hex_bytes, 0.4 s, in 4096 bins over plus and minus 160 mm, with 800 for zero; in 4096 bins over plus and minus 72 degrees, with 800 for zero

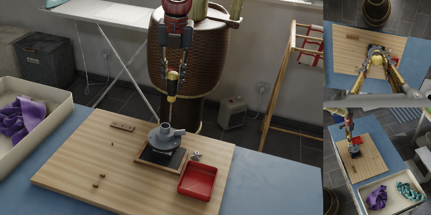R 52 465 783, 2 100 6, 99 -1 -13, 31. Camera 759, 2 59 81, 100 -4 0

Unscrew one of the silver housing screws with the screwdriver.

8177C77FB7A47F5DAEFFC
